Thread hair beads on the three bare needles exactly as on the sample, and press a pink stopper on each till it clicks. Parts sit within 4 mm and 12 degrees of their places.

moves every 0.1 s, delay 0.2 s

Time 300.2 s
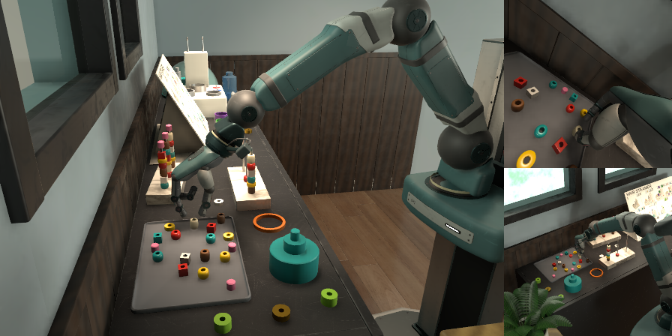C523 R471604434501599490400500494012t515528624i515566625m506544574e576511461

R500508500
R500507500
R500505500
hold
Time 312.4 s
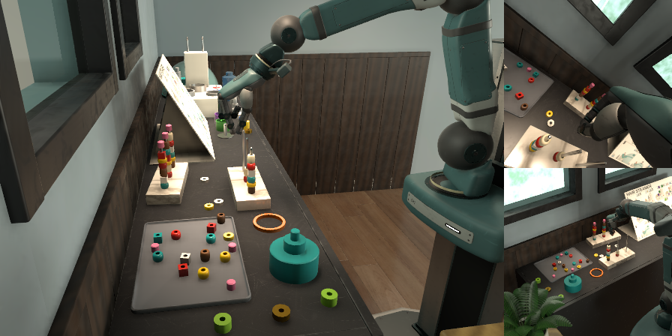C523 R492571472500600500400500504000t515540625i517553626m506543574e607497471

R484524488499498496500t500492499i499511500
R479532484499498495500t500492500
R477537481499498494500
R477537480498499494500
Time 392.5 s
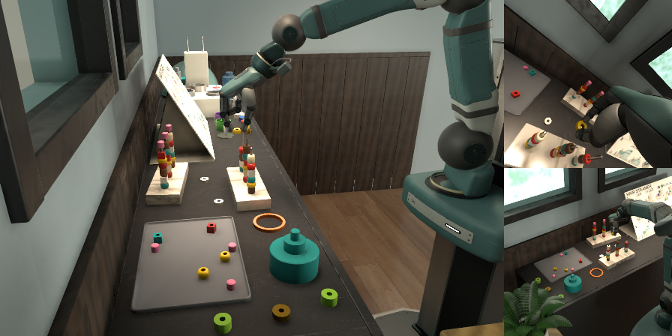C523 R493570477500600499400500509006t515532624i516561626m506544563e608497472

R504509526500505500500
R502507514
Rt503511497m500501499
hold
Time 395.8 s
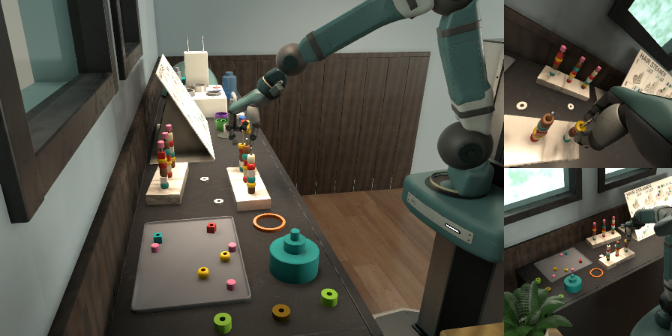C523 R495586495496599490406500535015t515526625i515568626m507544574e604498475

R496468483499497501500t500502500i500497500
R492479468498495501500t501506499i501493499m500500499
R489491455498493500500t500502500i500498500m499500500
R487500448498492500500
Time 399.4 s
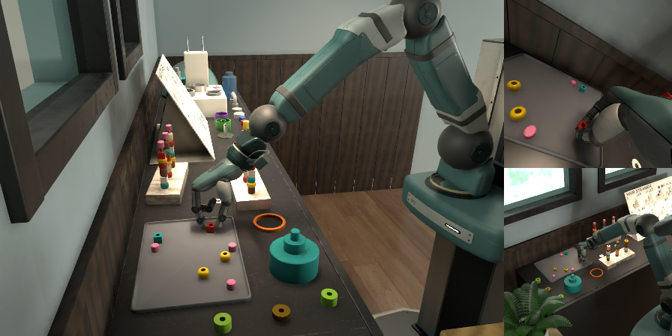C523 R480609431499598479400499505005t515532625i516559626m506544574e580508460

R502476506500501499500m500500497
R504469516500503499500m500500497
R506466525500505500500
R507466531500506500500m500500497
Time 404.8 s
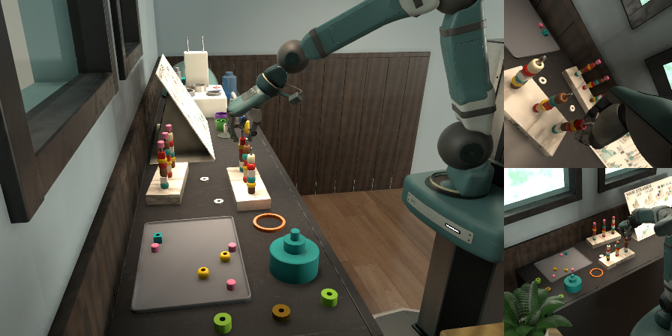C523 R495584495495596527401500483010t515529624i515564626m506544572e605497474

R500473485499498500500
R499476471498496499500
R499485458497495499500
R499495449496494499500
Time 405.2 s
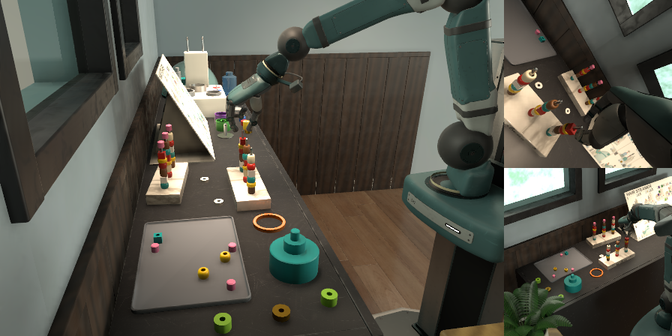C523 R495575492495596527402500482010t515529624i515564626m507544574e609496473

R499499445496493499500
R498500444496493499500
R498500444496493499500
R499501443496494499500
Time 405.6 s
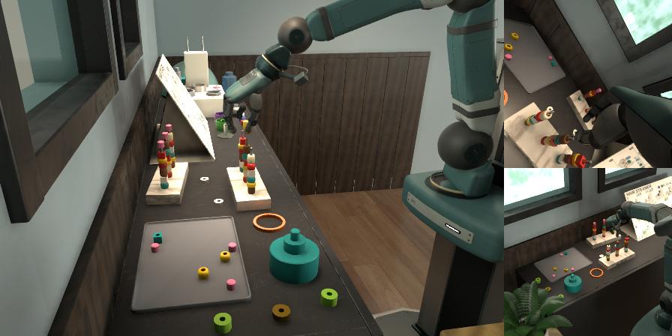C523 R495571472494598521404500473010t515530624i515564626m507544574e610496471

R499505443495494498500
R499508443496494498500
R498513444496494499500
R499517446496495499500
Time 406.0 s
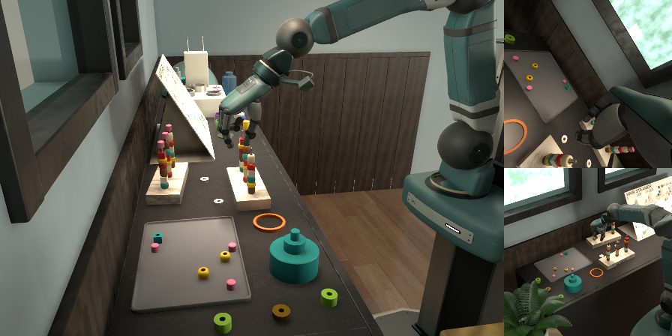C523 R494572448495599515407500464010t515530624i515564626m507544574e607497468

R499521448496495499500
R499524448496496499500
R500525449496496498500
R499524449496496498500
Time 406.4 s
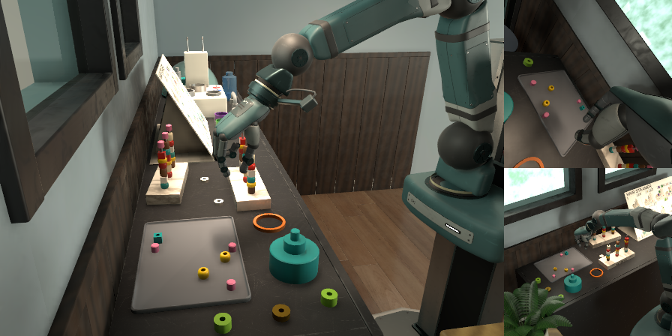C523 R493579426496599510410500456010t515530624i515564626m507544574e600499462

R499525449496496499500
R499525450496497499500
R500524455497497498500
R500524460497498499500
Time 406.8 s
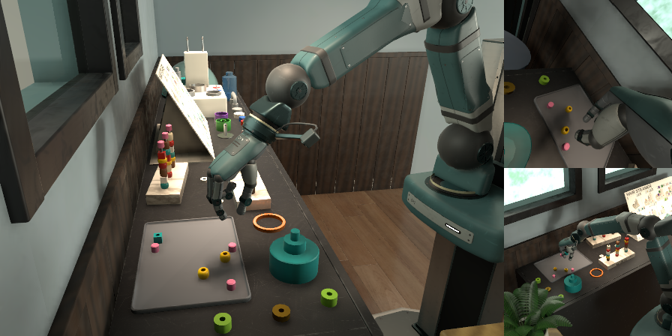C523 R492590404498600504413500451010t515530624i515564626m507544574e591504454

R500523473498499500500
R501521486499499500500
R501512494
R501504498
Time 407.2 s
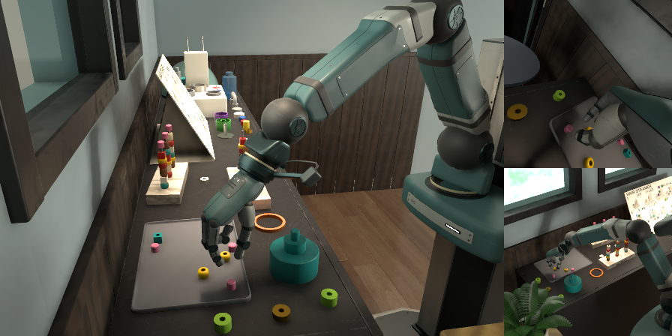C523 R492600387500600501414500448010t515530624i515564626m507544574e584510446

hold
hold
R500505501
R500510501
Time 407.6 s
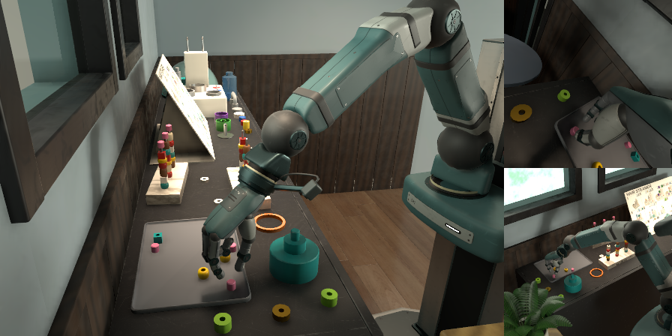C523 R492603386500600500415500448010t515530624i515564626m507544574e582511445

R500511501
R499510500
R500508500
R500507500
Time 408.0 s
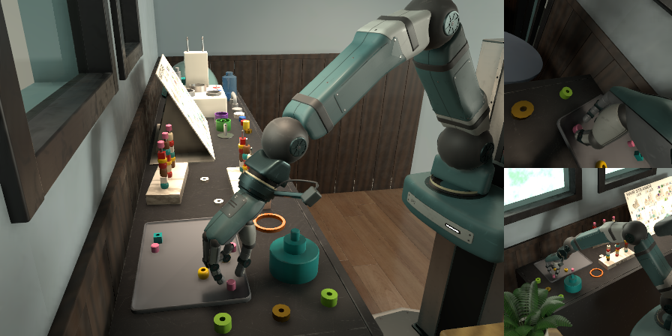C523 R492607386500600500415500448010t515530624i515564626m507544574e581512444

R500504500
R500502500
hold
Rt500505500i501494500
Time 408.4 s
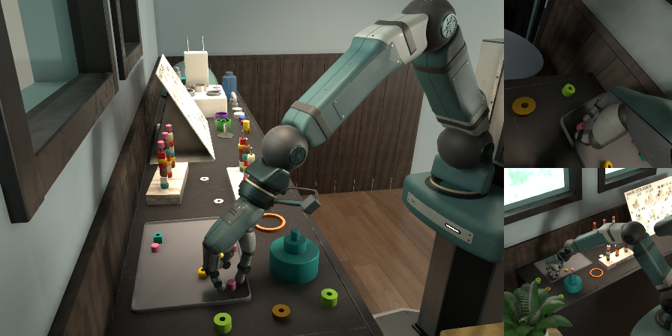C523 R492610386500600500415500448010t515530624i515564626m507544574e580513444

hold
Rt500505500i501493500
Rt500501500i500497499
Rt501505499i501494498m500500499
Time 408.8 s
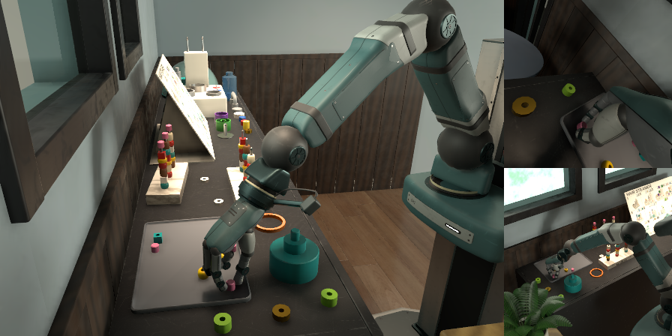C523 R492610386500600500415500448005t515533625i516560626m507544574e580513443

Rt501509497i502491496m500500497
Rt501511496i502490496
Rm500500497
R500494501t501511497i501490497m500500497
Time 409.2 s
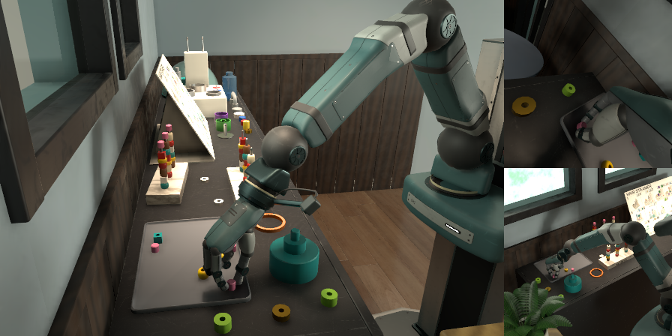C523 R492610386500600500415500448003t515533625i517558625m507544572e580513444

R500484502m500500497
R501475510500502500500m500500497
R502471523500504500500
R504470535500506500500m500500497
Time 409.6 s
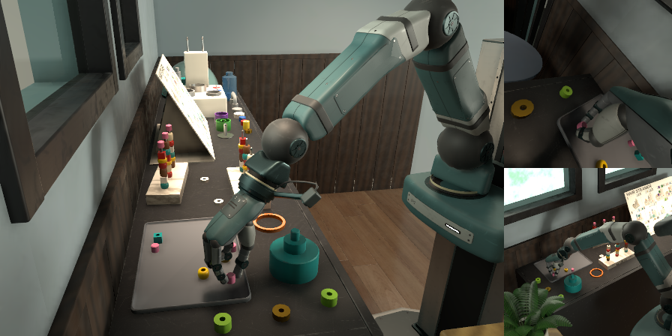C523 R492605387500600500414500448003t515534624i516558625m507544568e581511444

R505471543500507500500
R505472547500507500500m500500497
R504473548500508500500
R504473549500508499500
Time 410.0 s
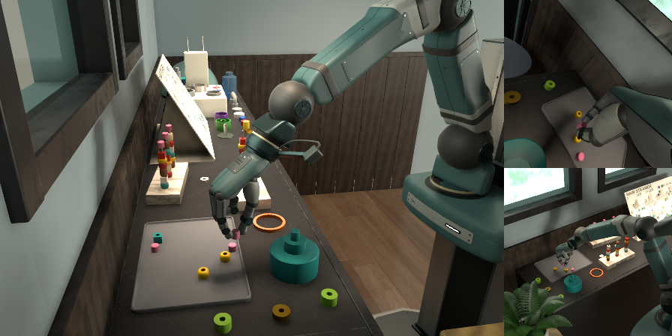C523 R494593402500600500410499456003t515534624i516558625m507544565e590504453

R504473550501509499500m500501498
R504473550501509500500
R504474550501509500500
R504477552501510499500
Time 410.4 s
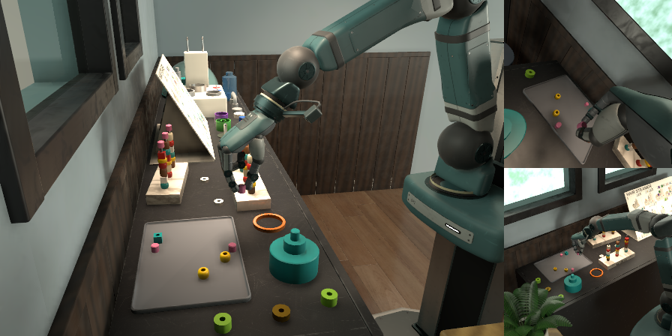C523 R497581423500600499405500468003t515534624i516558625m507545563e600499462

R504481554500511499500
R504487555500511500500
R505493555501511500500
R504500547501510500500
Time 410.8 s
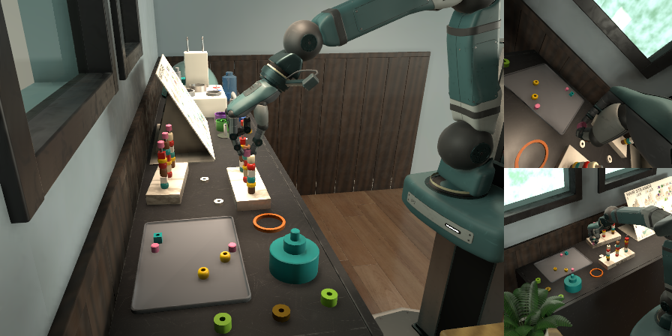C523 R499571445500600499401500484003t515534624i516558625m507545562e610496468

R502506534500507500500
R501508520501504500500
R500505509
R500501504
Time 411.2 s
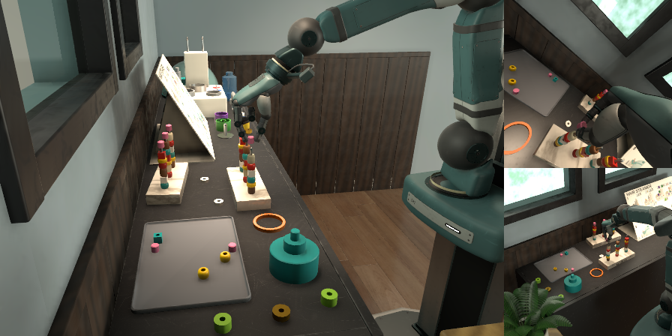C523 R501572461500600499400500496003t515534624i516558625m507545562e614495470

hold
hold
hold
R500503500
R500505500
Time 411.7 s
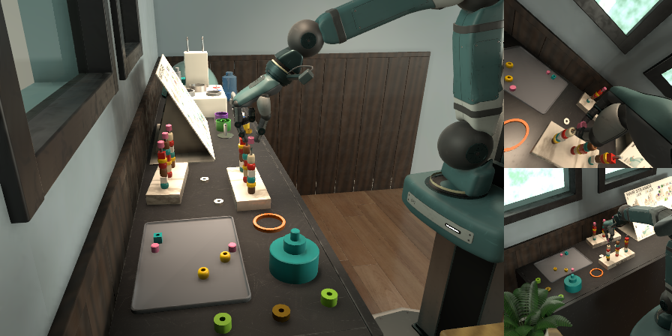C523 R501572463500600500400500497003t515534624i516558625m507545562e614495470

R500506500
R500507500
R500507499
R500507499500500499500t501508498i501492498
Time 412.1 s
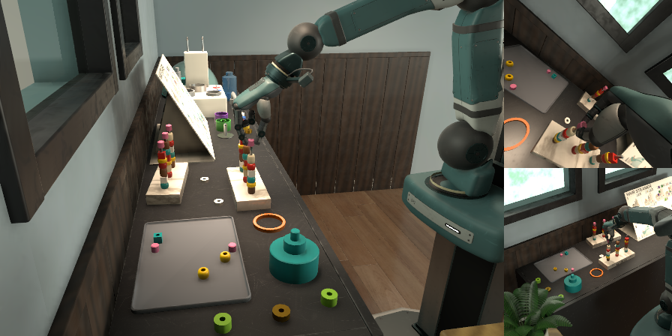C523 R501574463500600500400500497003t515534624i516558625m507545562e614495470

R500505500t500503499i500497499
Rt500499500i500501500
Rt500497500i500503500
Rt500496500i500504500
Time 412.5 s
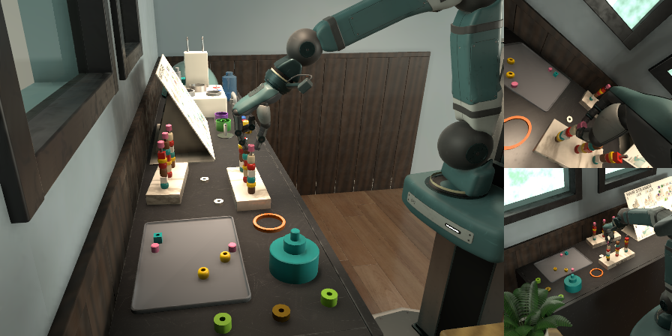C523 R501577463501600500400501497004t515533624i516558626m507545562e613496470

hold
Rt500499500i499503500m500499503
Rm500499504
Rm500499508
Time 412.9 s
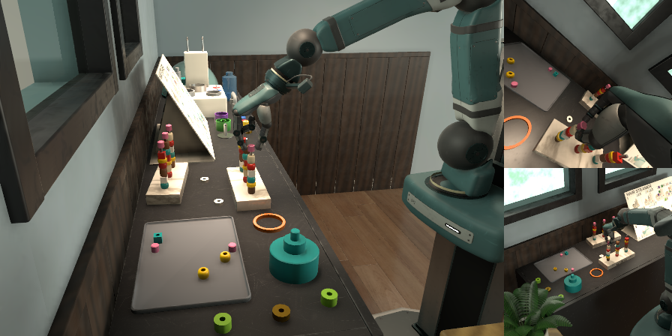C523 R501577463500600500400500497010t515529624i516562626m507545562e613496470

Rm500500505
hold
Rm499500502
hold
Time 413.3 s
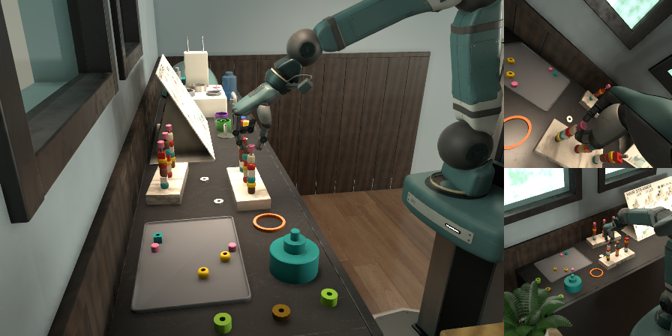C523 R501577463500600500400500497010t515529624i515564626m507544569e613496470

R500498500m500500502
R498489499m500500502
R495480495500499500500m500500502
R485483483500496500500m500500502
R473492471500494500500m500500502
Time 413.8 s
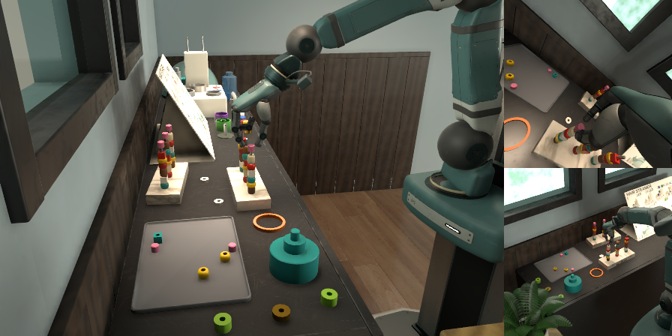C523 R500574462500600500400500496010t515529624i515564626m506544572e613496470

R466499465500493500500
R466502463500494500500
R467506462499494501500
R467511462500494501500
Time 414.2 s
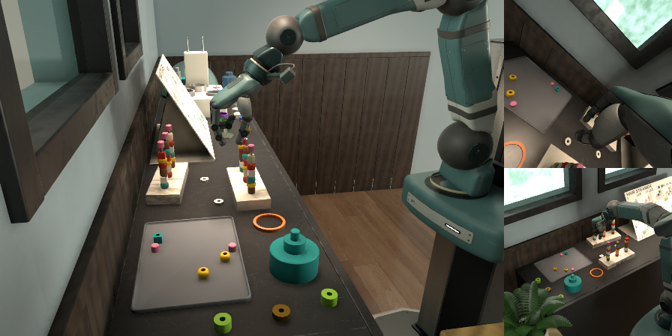C523 R488571450501600500401501487010t515529624i515564626m506543574e604497468

R468517464500494501500
R469523466500495501500
R471527468499496501500
R473530469499497501500
